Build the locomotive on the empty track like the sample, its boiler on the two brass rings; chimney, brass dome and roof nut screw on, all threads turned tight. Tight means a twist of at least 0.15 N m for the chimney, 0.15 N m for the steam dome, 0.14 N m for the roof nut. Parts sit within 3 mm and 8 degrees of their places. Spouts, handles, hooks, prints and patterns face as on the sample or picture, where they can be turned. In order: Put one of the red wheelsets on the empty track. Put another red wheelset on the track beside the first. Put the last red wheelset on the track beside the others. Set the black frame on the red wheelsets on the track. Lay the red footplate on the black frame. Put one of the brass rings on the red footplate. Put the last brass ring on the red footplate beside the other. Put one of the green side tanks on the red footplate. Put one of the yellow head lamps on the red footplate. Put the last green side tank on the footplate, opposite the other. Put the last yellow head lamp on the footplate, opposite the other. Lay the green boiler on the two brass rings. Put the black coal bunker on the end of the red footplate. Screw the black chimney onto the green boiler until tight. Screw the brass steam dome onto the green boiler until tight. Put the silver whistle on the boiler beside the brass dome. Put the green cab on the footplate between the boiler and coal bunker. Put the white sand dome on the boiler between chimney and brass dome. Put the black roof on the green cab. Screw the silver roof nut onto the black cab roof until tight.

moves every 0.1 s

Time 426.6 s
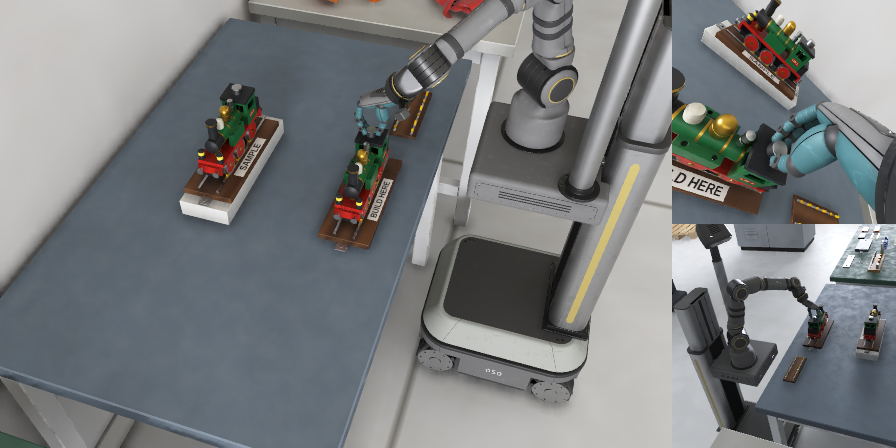C547 R516724526500600500415500553012t508527604i520551604m505553605e602657559

R500499502500488500500t500499500i500501500m499500500
R500499502500489499500t500499500i500501500m500501500
R500497502t500499500i500502500m500502500
R500489502t500498500i500502500m500503500
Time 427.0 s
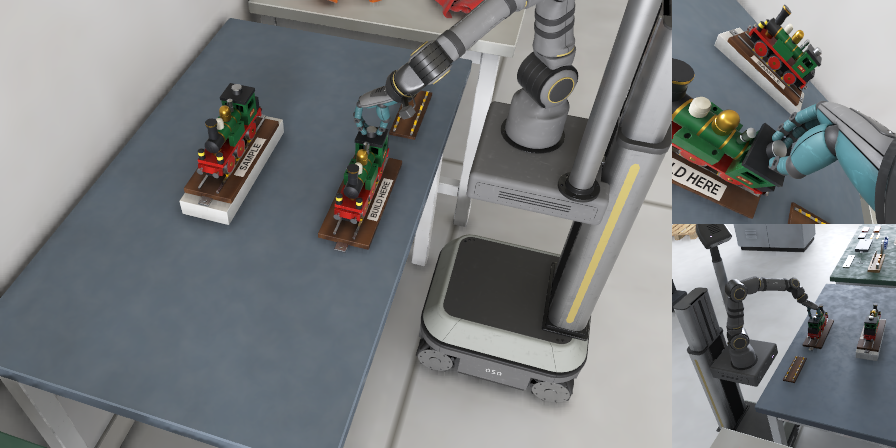C547 R516724526500600500410500544017t508524604i520553605m504555605e603656560

R500480502t501494500i500506500m500505500
R501471504499499500500t503490500i500510500m500507500
R503467508t504493500i500507501m501505500
R508468517
